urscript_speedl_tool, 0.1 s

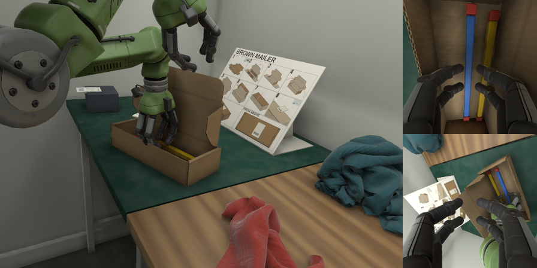R -1 80 618, 37 82 44, -84 50 -22, 22, tips 19 -19 147, 18 19 147, -18 19 146, -18 -20 146. L -88 330 730, 6 99 8, 63 -10 77, 20, tips 19 17 145, 18 -18 146, -18 -18 145, -18 17 146. Base. Camera 371, 4 38 93, 100 -9 0

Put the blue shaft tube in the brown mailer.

speedl(in_tool([0.000, 0.000, 0.000, 0.00, 0.00, 0.00]), a=5) # right
rq_move(212) # right
set_thumb([0.000, 0.000, 0.000]) # right
set_index([0.000, 0.000, 0.000]) # right
set_middle([0.000, 0.000, 0.000]) # right
set_ring([0.000, 0.000, 0.000]) # right
speedl(in_tool([0.001, -0.037, -0.169, 0.00, 0.00, 0.00]), a=5) # left
rq_move(212) # left
set_thumb([0.000, 0.000, 0.000]) # left
set_index([0.000, 0.000, 0.000]) # left
set_middle([0.000, 0.000, 0.000]) # left
set_ring([0.000, 0.000, 0.000]) # left
set_base([0.000, 0.000, 0.00])
